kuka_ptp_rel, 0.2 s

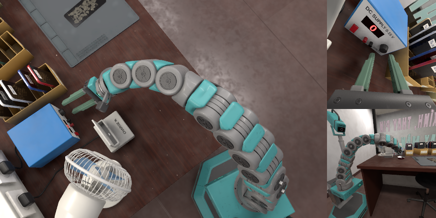R joints -29 10 5 16 50 20 53, 600 488 795, 12 86 -50, 69 29 67, 32. Torso joints 199. Camera 295 320 1694, 18 -10 -98, -44 -90 1

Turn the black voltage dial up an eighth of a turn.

PTP_REL {A1 -0.34, A2 0.14, A3 -0.21, A4 -0.13, A5 0.23, A6 -0.11, A7 0.39}
